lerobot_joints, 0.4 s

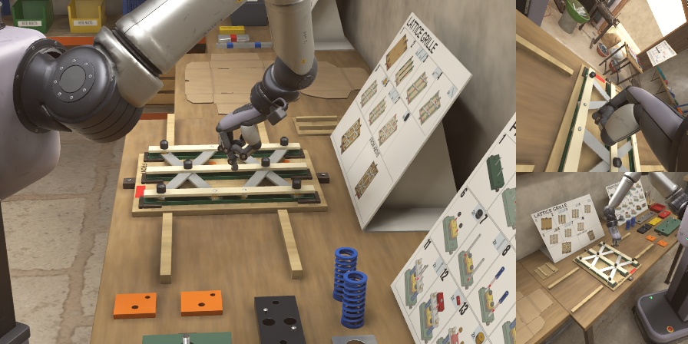R joints 142 32 1 107 12 -47 -122, 416 -181 79, 0 1 -100, -10 100 1, 0, tips 18 37 67, 15 40 104, 5 36 62, -8 33 56. Torso joints 728. Base. Camera -737 -765 628, 83 39 -40, 43 -90 1
{"j1.pos": 141.8, "j2.pos": 32.4, "j3.pos": 0.6, "j4.pos": 106.5, "j5.pos": 11.8, "j6.pos": -47.1, "j7.pos": -122.1, "grip.pos": 0, "thumb_x.pos": 18.2, "thumb_y.pos": 37.3, "thumb_z.pos": 67.5, "index_x.pos": 14.5, "index_y.pos": 39.7, "index_z.pos": 104.4, "middle_x.pos": 5.2, "middle_y.pos": 36.5, "middle_z.pos": 62.4, "ring_x.pos": -8.2, "ring_y.pos": 33.3, "ring_z.pos": 56.0, "t1.pos": 728.1, "forward.pos": 0.0, "left.pos": 0.0, "turn_left.pos": 0.0}

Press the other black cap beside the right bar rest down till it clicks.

{"j1.pos": 138.8, "j2.pos": 37.7, "j3.pos": -4.5, "j4.pos": 93.0, "j5.pos": 14.7, "j6.pos": -49.1, "j7.pos": -116.0, "grip.pos": 0, "thumb_x.pos": 18.1, "thumb_y.pos": 37.4, "thumb_z.pos": 67.6, "index_x.pos": 14.5, "index_y.pos": 39.9, "index_z.pos": 104.7, "middle_x.pos": 5.6, "middle_y.pos": 36.4, "middle_z.pos": 62.2, "ring_x.pos": -8.3, "ring_y.pos": 33.6, "ring_z.pos": 56.3, "t1.pos": 728.1, "forward.pos": 0.1, "left.pos": 0.0, "turn_left.pos": 0.0}
